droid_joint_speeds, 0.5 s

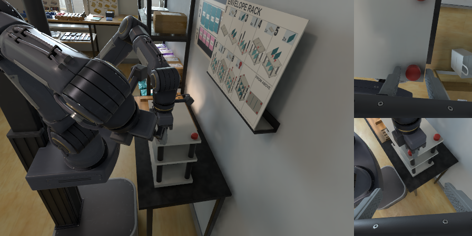R joints 39 -16 -7 94 18 99 -108, 263 -374 445, 27 52 -81, 89 -46 0, 110. L joints -44 56 26 69 -31 80 75, 343 -212 287, 0 0 -100, 1 -100 0, 42. Torso joints 517. Base. Camera 250 -751 772, 21 78 -59, 98 -19 9

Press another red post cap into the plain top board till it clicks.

[0.00, 0.00, 0.00, 0.00, 0.00, 0.00, 0.00, 0.00, 0.16, -0.20, 0.05, 0.07, 0.02, 0.11, -0.13, 0.61, 0.001, 0.000, 0.000, 0.000]
